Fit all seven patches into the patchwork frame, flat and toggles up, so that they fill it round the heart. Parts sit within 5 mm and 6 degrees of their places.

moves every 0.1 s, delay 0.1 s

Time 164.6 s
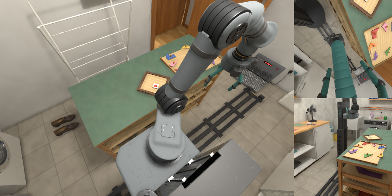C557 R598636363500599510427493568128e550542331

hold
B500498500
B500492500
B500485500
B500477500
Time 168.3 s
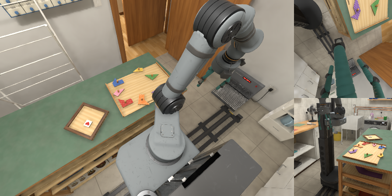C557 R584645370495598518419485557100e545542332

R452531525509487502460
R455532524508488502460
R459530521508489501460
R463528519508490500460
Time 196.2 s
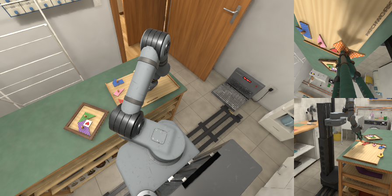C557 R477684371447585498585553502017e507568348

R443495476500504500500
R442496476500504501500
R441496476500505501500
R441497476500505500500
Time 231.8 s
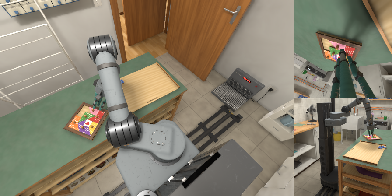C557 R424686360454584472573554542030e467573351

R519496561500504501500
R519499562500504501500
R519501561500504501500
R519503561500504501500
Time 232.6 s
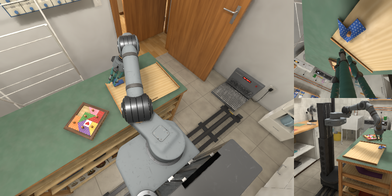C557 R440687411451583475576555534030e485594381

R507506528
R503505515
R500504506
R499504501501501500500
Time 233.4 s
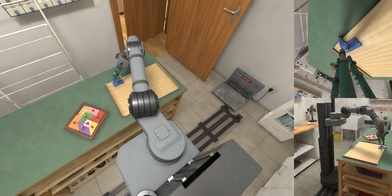C557 R442691419449583477576556533030e488602385

hold
R500502501
R500506502
R500512502500499500500
R500517501
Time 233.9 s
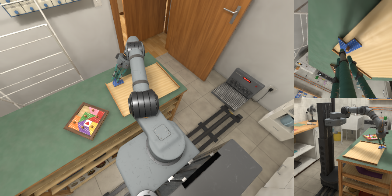C557 R443692419450583476576556533030e489605385

R500515500
R500510500501500500483
R500505501
R500502501
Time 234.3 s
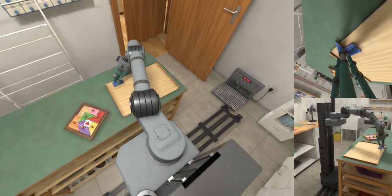C557 R442698419450583476576556534027e489609386

hold
hold
hold
hold
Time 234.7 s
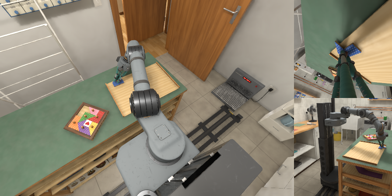C557 R443698419450583477576555534017e489609386

R500499500500500500506
R500497500
R500491500
R500484500
R500478499
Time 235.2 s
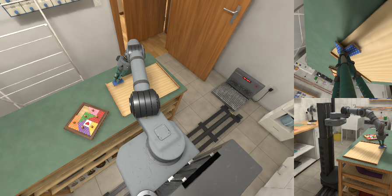C557 R443694419450583477576555534017e489606385

R500475499
R500480500
R500487500
R500494500
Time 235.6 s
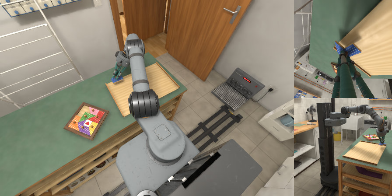C557 R443686419450583477576555534017e488599385

hold
hold
hold
R498499499500502500500
R496498496500506500500
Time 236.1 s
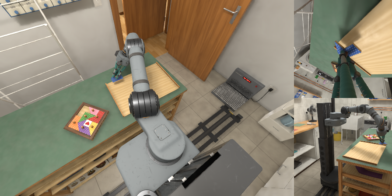C557 R443686419450583477576555534017e488598384

R491496489501512498500
R486493482501519496500
R482492475501524495500e475462457
R480492472501528494500e472464451
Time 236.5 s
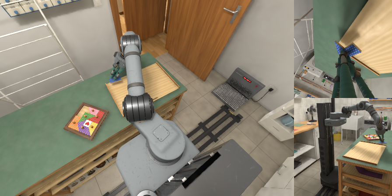C557 R438684414448585489583553516017e481585372

R478492470500531494500
R477492469499533494500
R475494467498535495500
R474496465498537496500
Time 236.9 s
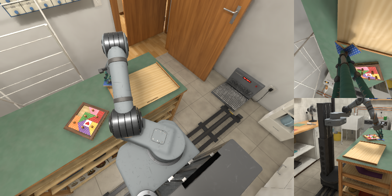C557 R428680401455588513585547475017e468571349

R473497464498537497500
R472498465499537498500
R472501467500536499500
R473502469500534499500
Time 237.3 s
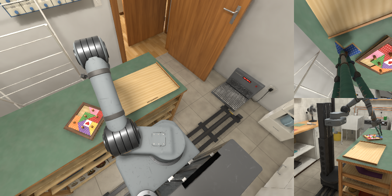C557 R417679386470590532560544433017e453565329

R476504471501530500500
R479505475502527500500
R481505475502526501500
R482504477502524500500
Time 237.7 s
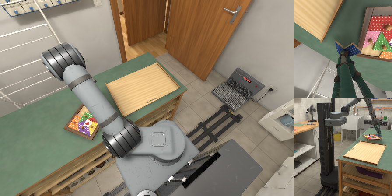C557 R407680374487589544525546415017e438566319

R482505478503523500500
R482506478503524500500
R482507477504524500500
R482508476504524499500
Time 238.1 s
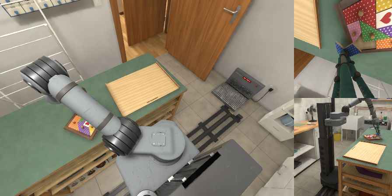C557 R400682365504587549493549413017e426573310

R483508477504523499500
R485508480503521499500
R490507486502514500500
R495508493501507500500
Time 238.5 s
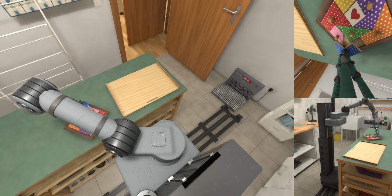C557 R393686355522584549467554423017e418586304

R498512498
R500515500
R500514501
R500509500
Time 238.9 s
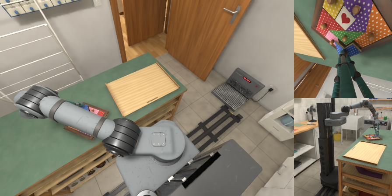C557 R392691354524584549464555424017e416591304

hold
hold
R500500500
hold
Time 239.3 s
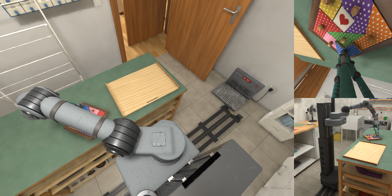C557 R392693354524584549465555424017e416591304

hold
R499501502501501500500
R499502503501501499500
R499504502
R499504501
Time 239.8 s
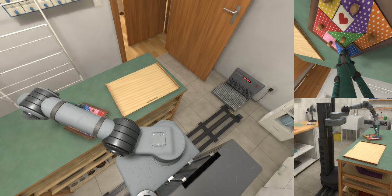C557 R392694355525583550464556425017e415594304

R500504500
R500504500
R500504500
R500503500
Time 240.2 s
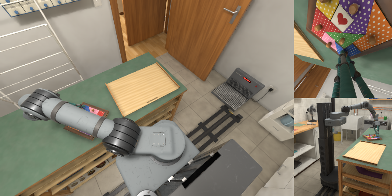C557 R392695355525583550464556425017e415595305

R500502500
R500502500
hold
hold
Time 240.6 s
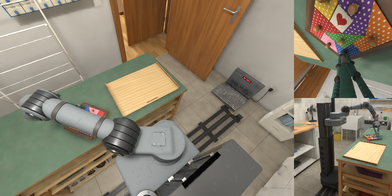C557 R392696355525583550464556425017e414596305

R500501500500500500513
hold
hold
hold
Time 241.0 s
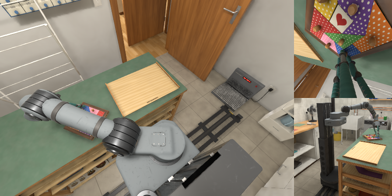C557 R392696355525583550464556425030e415596305

R501498500
R500494500
R500487500
R499476499
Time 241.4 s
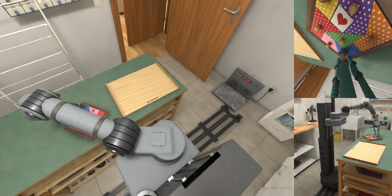C557 R392694355525583550464556425030e415593304

R499466497500500500540
R496459491500500500540
R492456484500500499540
R489459478500500499540
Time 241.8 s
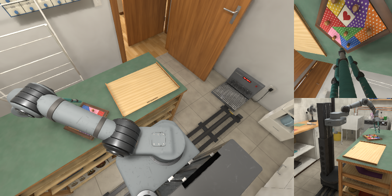C557 R390677351524583550464556425045e418582300

R492471481500500499539
R497487490
hold
hold
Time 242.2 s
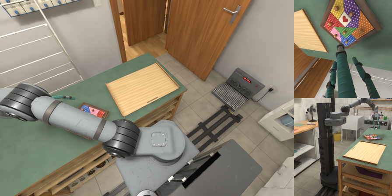C557 R388669347525583550465556425080e419578297

hold
hold
hold
hold
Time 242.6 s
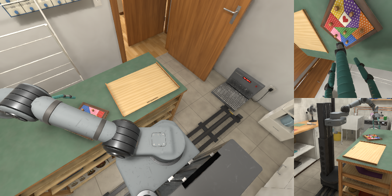C557 R388669347525583550465556425084e419579297

hold
hold
hold
hold
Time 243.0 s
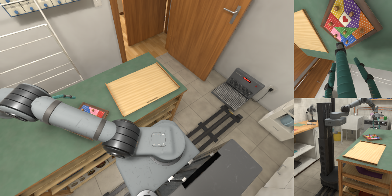C557 R388669347525583550465556425084e419579297

hold
hold
hold
hold
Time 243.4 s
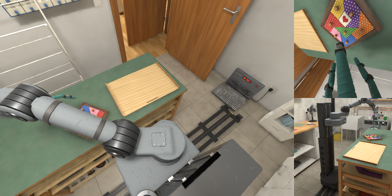C557 R388669347525583550465556425084e419579297

done
